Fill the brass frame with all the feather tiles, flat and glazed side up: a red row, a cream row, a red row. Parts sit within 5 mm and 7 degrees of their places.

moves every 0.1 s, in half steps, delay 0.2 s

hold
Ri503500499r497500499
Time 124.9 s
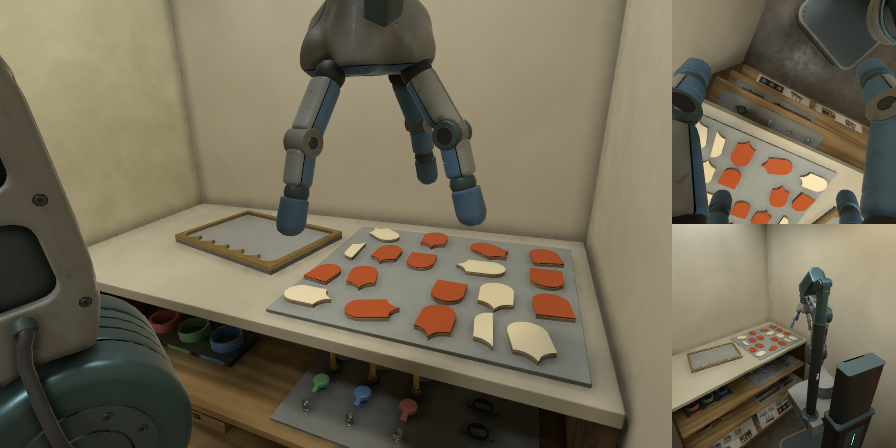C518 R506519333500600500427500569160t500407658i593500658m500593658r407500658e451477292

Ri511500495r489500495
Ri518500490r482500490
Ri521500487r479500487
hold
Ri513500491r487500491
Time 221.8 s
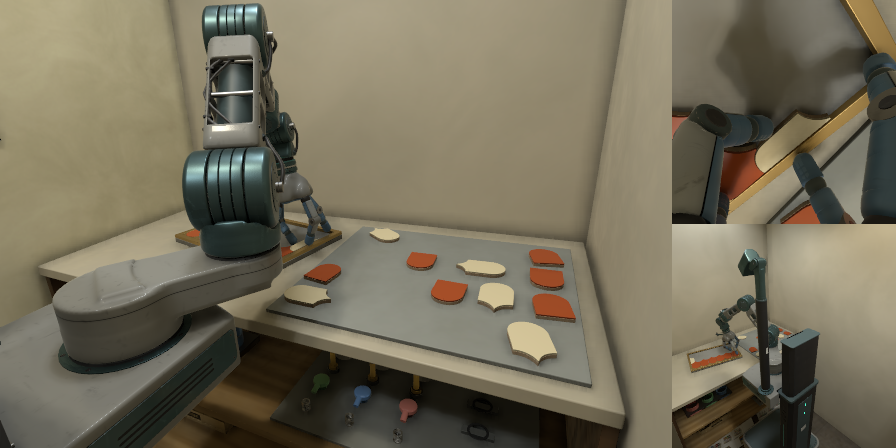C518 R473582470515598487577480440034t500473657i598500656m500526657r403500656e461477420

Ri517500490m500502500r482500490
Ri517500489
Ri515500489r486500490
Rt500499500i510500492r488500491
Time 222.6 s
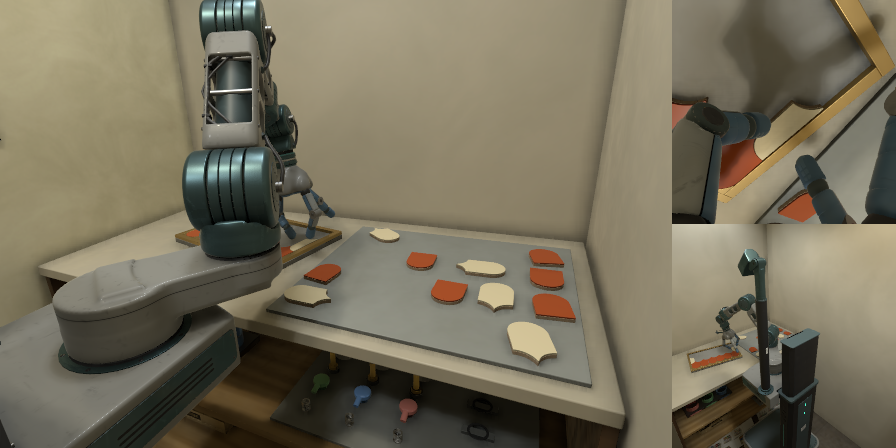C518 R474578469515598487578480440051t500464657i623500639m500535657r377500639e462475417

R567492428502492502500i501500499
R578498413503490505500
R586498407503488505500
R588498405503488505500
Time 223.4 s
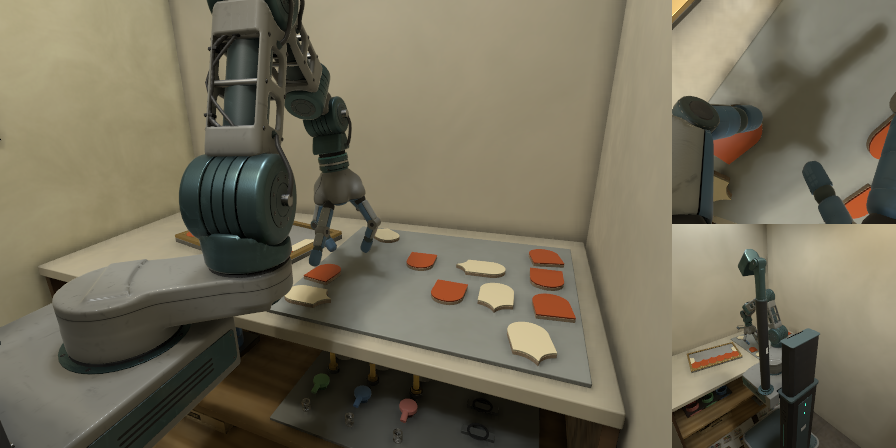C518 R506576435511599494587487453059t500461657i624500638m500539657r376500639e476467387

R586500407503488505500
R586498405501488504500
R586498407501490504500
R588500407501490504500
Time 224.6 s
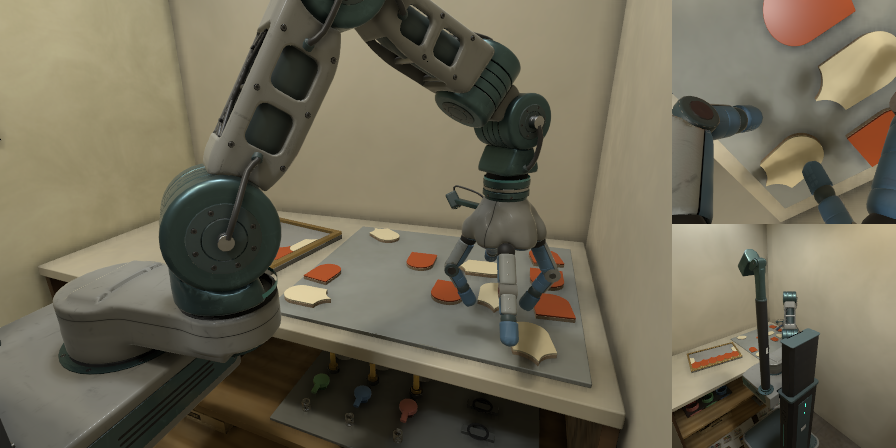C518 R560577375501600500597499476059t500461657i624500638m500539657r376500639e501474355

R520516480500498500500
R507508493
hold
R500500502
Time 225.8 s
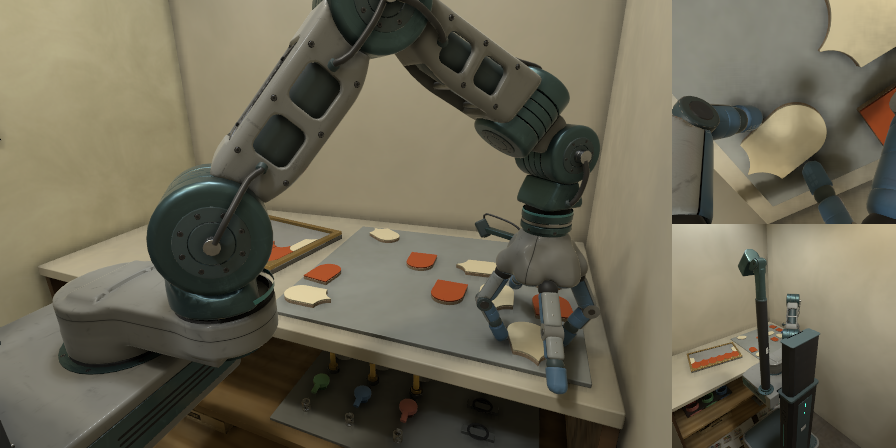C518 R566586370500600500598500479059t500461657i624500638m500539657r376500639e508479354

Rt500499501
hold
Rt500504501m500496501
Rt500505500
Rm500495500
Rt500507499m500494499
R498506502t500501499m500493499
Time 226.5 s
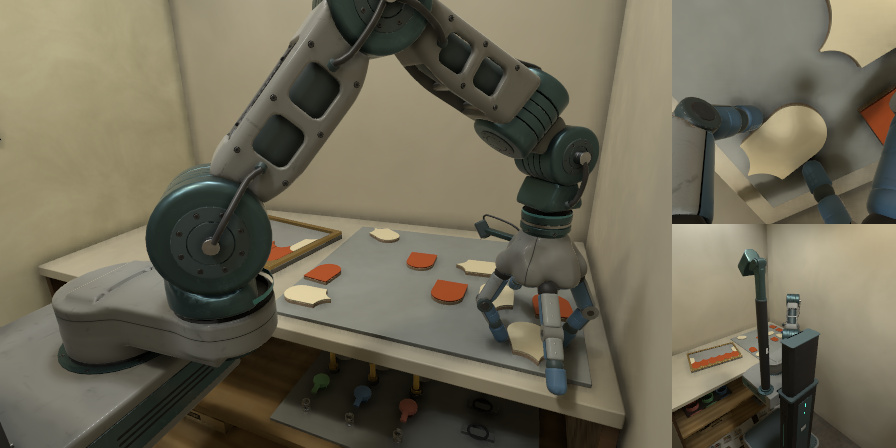C518 R566585370500600500598500479057t500463658i624500638m500538658r376500639e508479354

Rt500504499i499500501m500494498
R498506502500500502500t500506498i496500504m500489497r502500502
Rt500509497i493500506m500485495r506500506
Rm500486496r507500506
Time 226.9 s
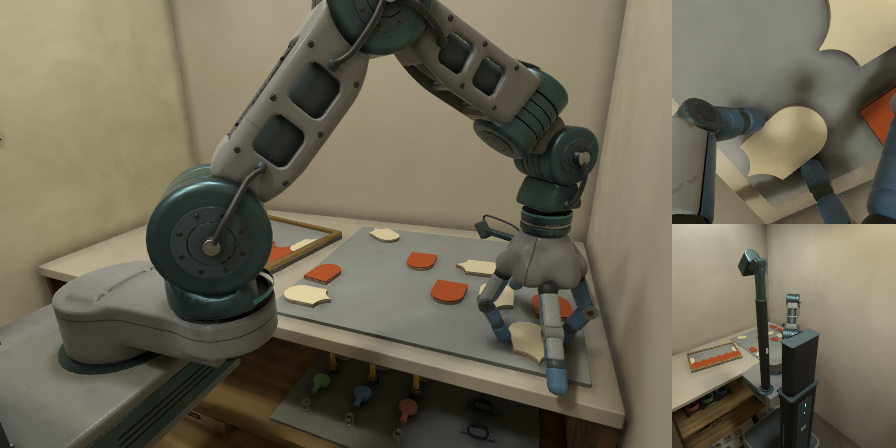C518 R566585370500600500598500478053t500465657i623500639m500537658r377500639e508479354

Ri493500505r508500506
Ri493500505r507500506
Ri493500505r507500505
Ri493500505r507500505
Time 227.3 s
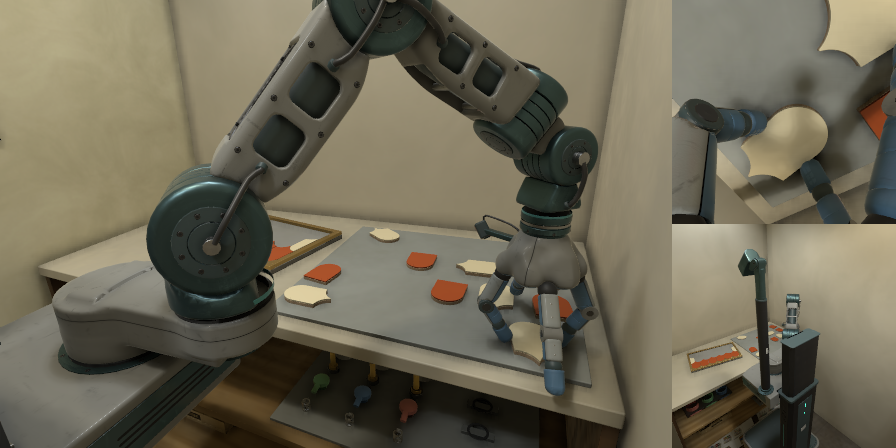C518 R566586370501600500598499478051t500466657i614500646m500536657r386500646e508479354

Ri493500505r506500504
R498496500i493500504r506500504
R498482500i493500504r505500503
R495468505500498500500i493500504
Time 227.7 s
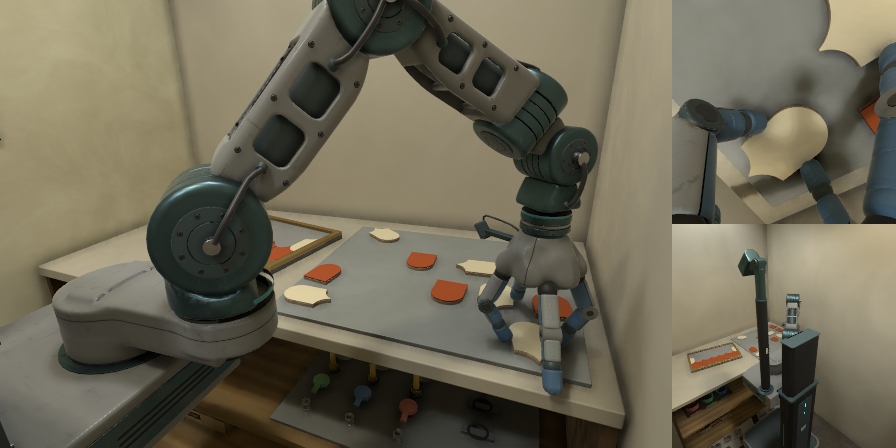C518 R566585370500600500598500478051t500466657i607500651m500536657r392500651e508479354

R485460515500492500500i493500504
R467464534500482500500r502500501
R446476555500470500500
R427486573500460498500
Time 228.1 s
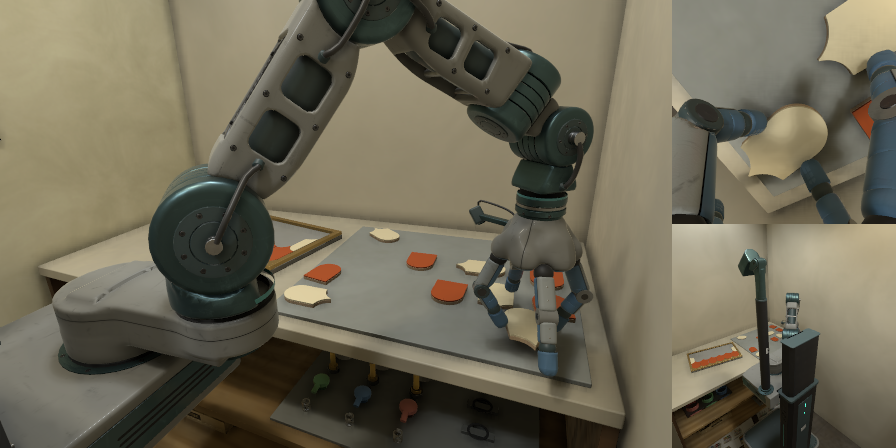C518 R562578373500600500599500485051t500466657i599500655m500536657r396500653e503475355

R412494587500454498500r502500501
R404498593500450498500e452482525
R404500595500448500500e456488526
R404500595500450500500r502500501e460490529
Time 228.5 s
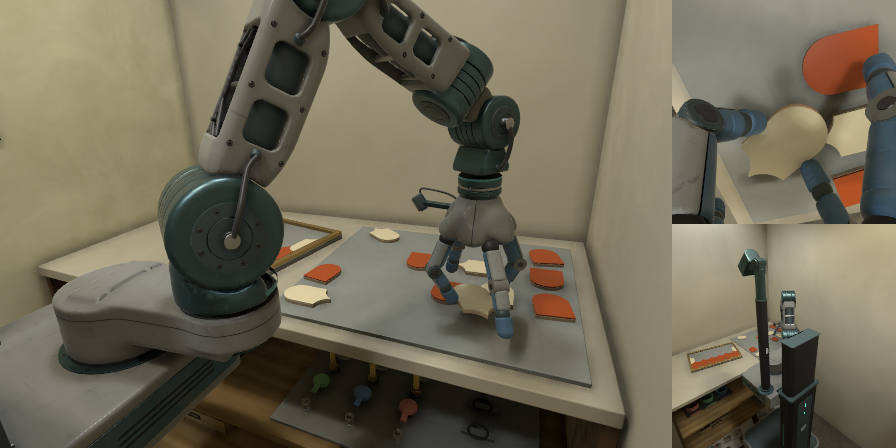C518 R544577391502600500598498518051t500466657i598500656m500536657r398500654e492470360

R403500597500450498500
R404500595502448498500
R404498593502448500500
R404498593502450500500
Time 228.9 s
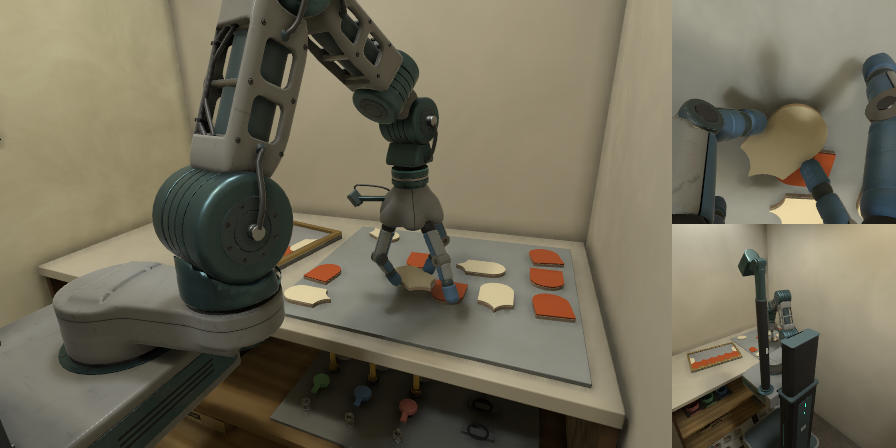C518 R524577411503600502584496553051t500466657i598500656m500536657r399500655e484468367

R404500595502450500500
R404500595502448498500
R404500595502448498500
R404500595502450500500
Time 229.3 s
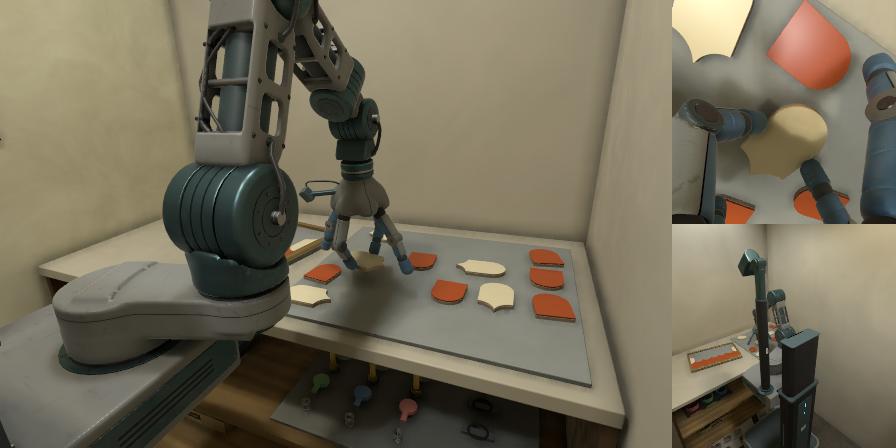C518 R503577432503600504558495581051t500466657i598500656m500536657r399500655e478467377

R404500595502450500500
R404500593504448501500
R404498593504448501500
R406498594504450501500e472522568
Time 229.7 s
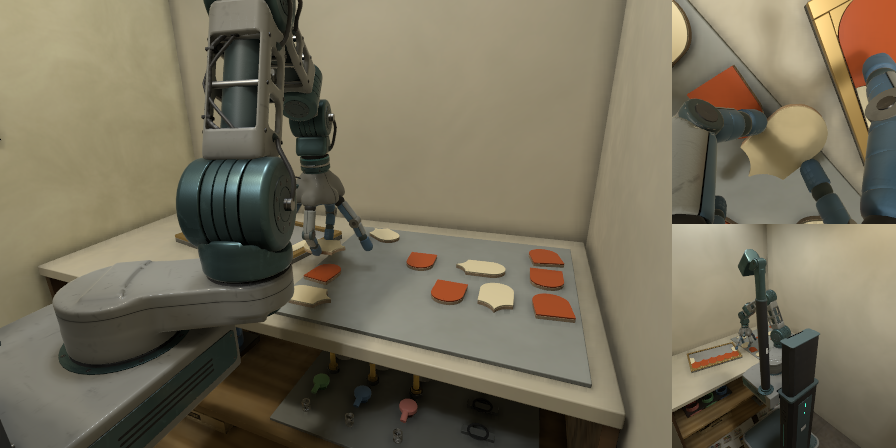C518 R482577452501600506523494597051t500466657i598500656m500536657r399500655e473469391

R406500596502450500500e470528570
R404500593504448501500e465528575
R404500595504448501500
R404500595504450501500r502500501
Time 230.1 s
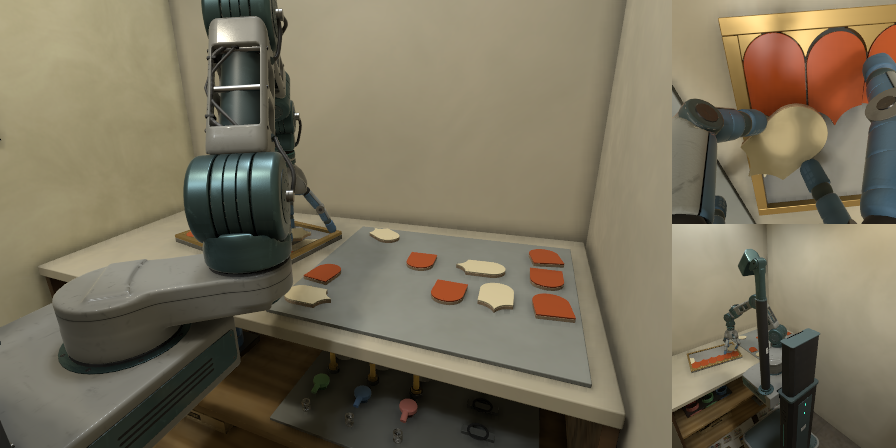C518 R462577473498600508485492599051t500466657i598500656m500536657r399500655e466474406

R406500594504450501500
R406500596504450501500
R404500595504448503500
R409502590504452503500
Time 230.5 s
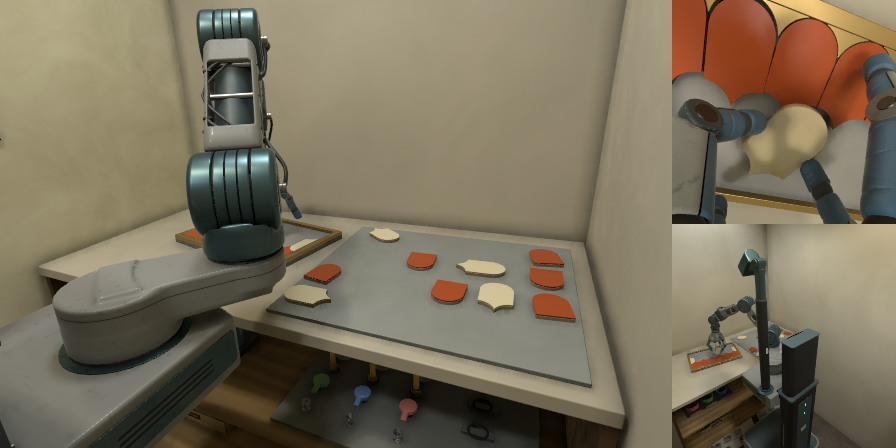C518 R441577493495600508450491586051t500466657i598500656m500536657r401500655e456481424

R421506580504458503500
R439512561504466501500
R459516541504478501500
R477512522502490500500
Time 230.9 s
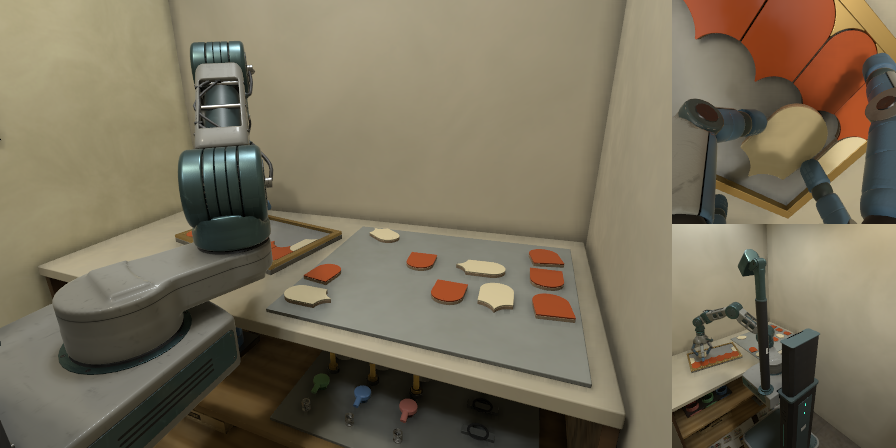C518 R424578510491599506425489565051t500466657i598500656m500536657r401500655e446490440

R492506509502496500500
hold
hold
hold
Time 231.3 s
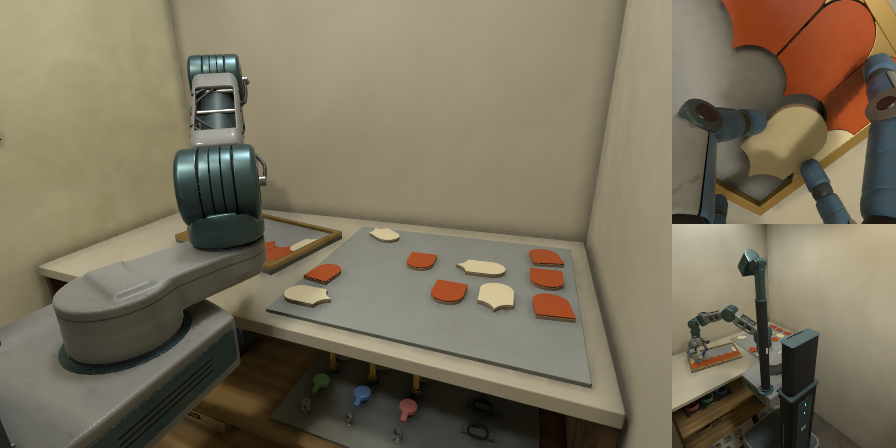C518 R421580513491599507422488561051t500466657i598500656m500536657r401500655e444493442

R504502499502500502500
R506504499
R504510499
R500516500
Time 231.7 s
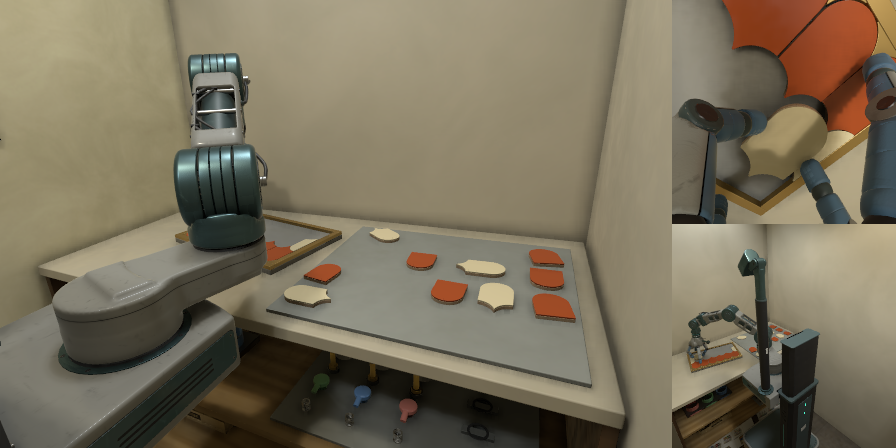C518 R422580513490599508422487561051t500466657i598500656m500536657r401500655e445493442

R500514500
R500508498
R495504493
R490502488
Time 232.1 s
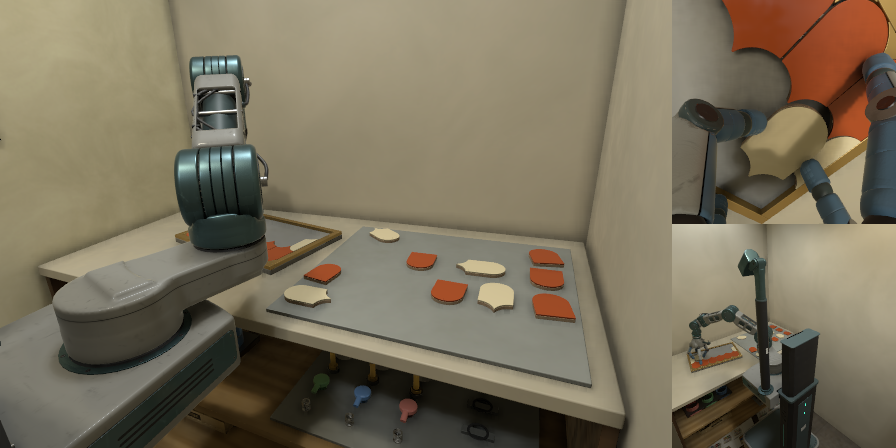C518 R422583513490599508422487561051t500466657i598500656m500536657r401500655e445494442

R492500490
hold
hold
R498500500t500505499m500490497
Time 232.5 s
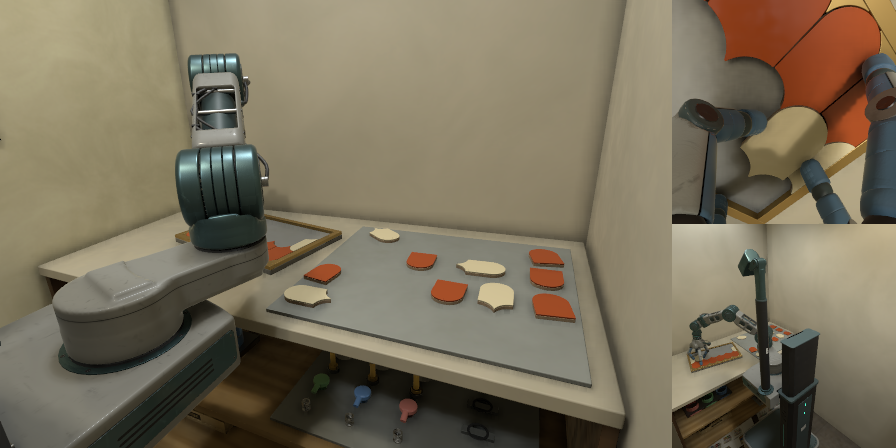C518 R420583511489599508422487561051t500466657i598500656m500536657r401500655e445493441

Rt500502500m500497499
Rt500499500m500501500
Rt500497500m500503500
Rt500495500m500505500
Rt500494500i506500497m500506500r488500493
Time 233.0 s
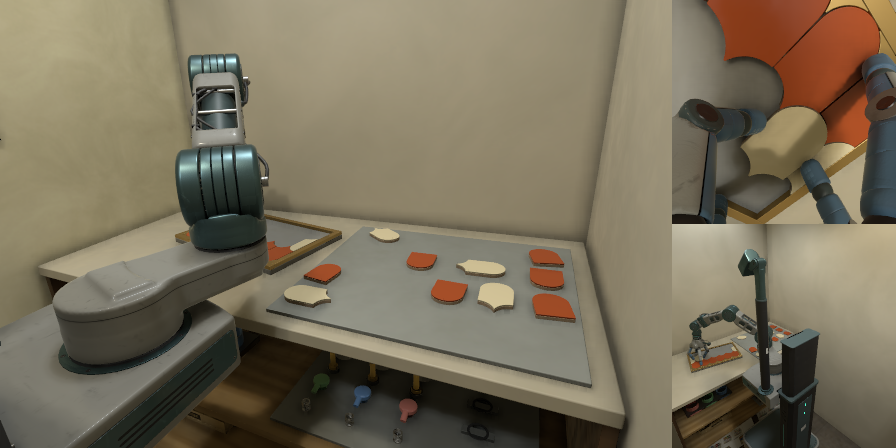C518 R420583511489599507422487561053t500465657i598500656m500537658r401500655e444493442

Rt500495500i519500488m500504500r485500491
Rt500495501i520500487r485500491
Rt500496501i516500489r487500491
R500498500t500496501i512500490r490500492
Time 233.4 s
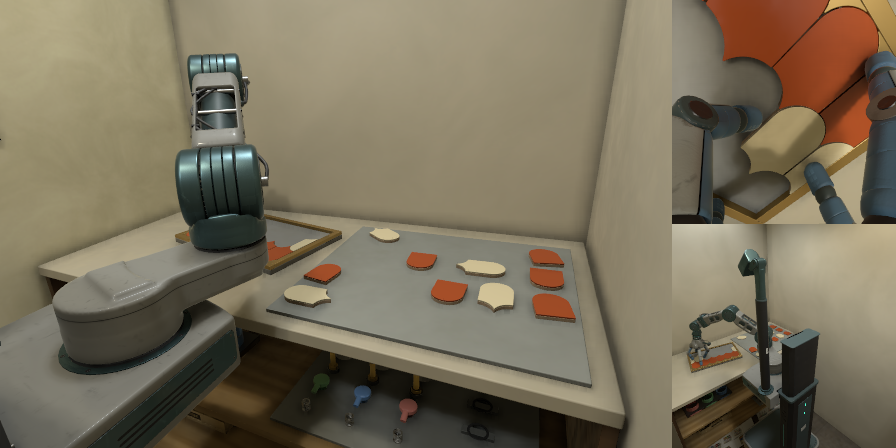C518 R420583511489599508422487561063t500460657i607500651m500542658r390500650e444493442

R500494500
R500484500t500497500i506500495r494500495e505502495
R502472498t500501500
R509470487500504500500
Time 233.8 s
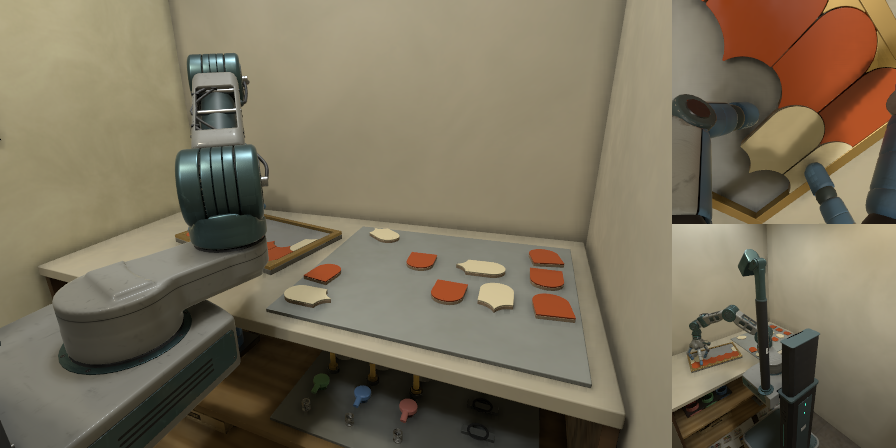C518 R420582511490599508422487561067t500456658i622500640m500542658r379500641e445493441

R516476472500510500500
R533484445498520500500r499500499
R548488422498530500500
R560494400496538497500
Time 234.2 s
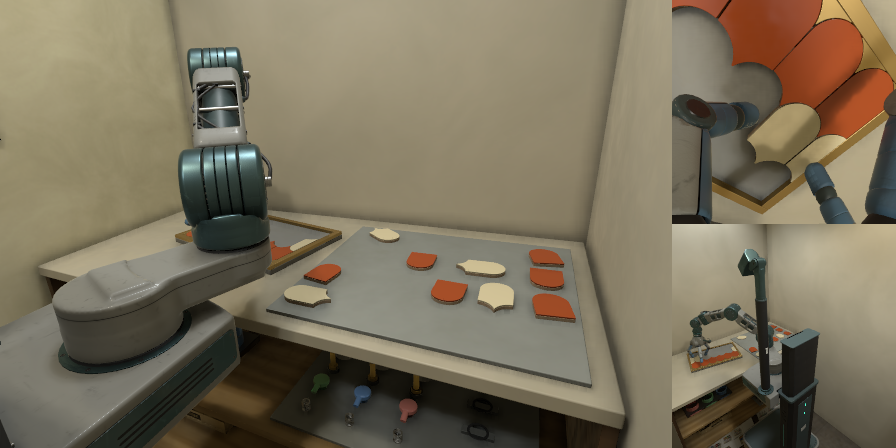C518 R422577507490599508425487565066t500457658i624500638m500542658r377500639e448487434

R567498387494544497500
R570500383494546497500
R570498381494544497500
R570498381494544499500
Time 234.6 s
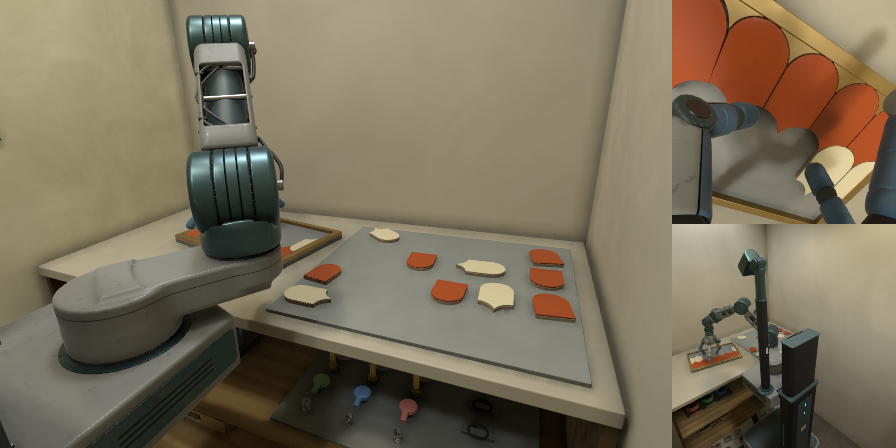C518 R436576485494599509447489584066t500457658i624500638m500542658r376500638e456476415

R570500383494546499500
R570500383494546499500
R570500383492544498500
R572500382492544498500
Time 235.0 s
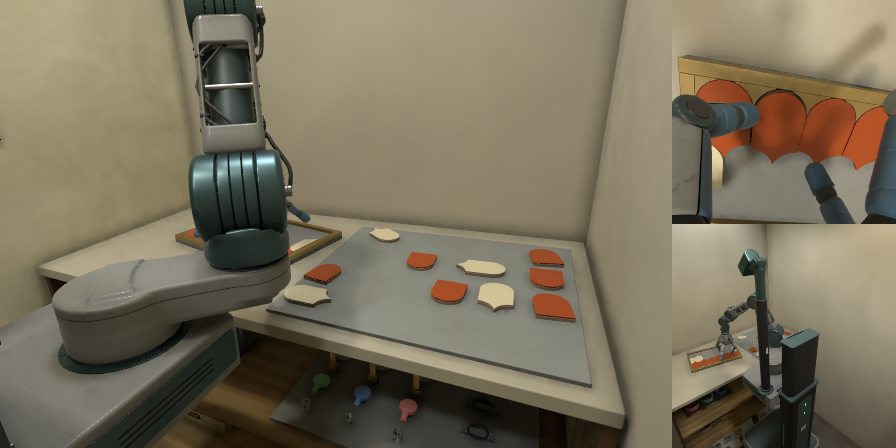C518 R453576457499600508482492598066t500457658i624500638m500542658r376500638e463469394

R572500382494546501500
R570500383494546501500
R569500385494544501500
R563506396494540501500
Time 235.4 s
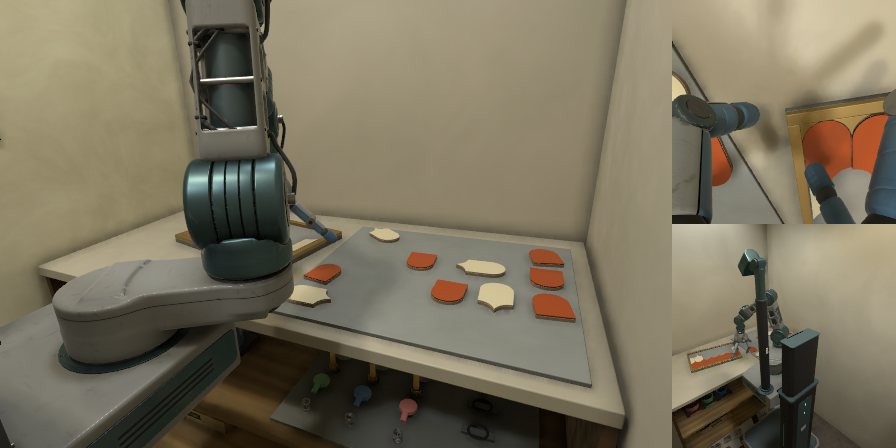C518 R468576431500600504516496599066t500457658i624500638m500542658r376500638e469464373

R555512409494534501500e506500436
R539516436496524501500e504504460
R524518462498516500500e501506482
R511512484e501504496
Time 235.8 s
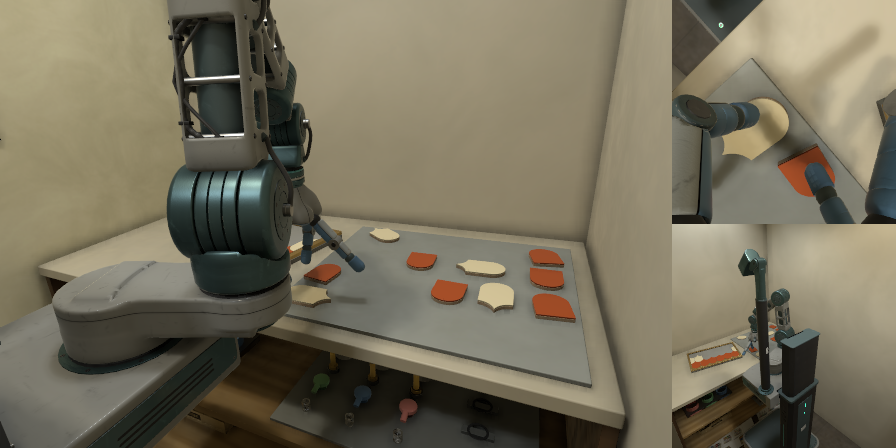C518 R479578413500600501539499592066t500457658i624500638m500542658r376500638e470464359

R503504496498502500500
hold
hold
R500514500t500501500m500499500
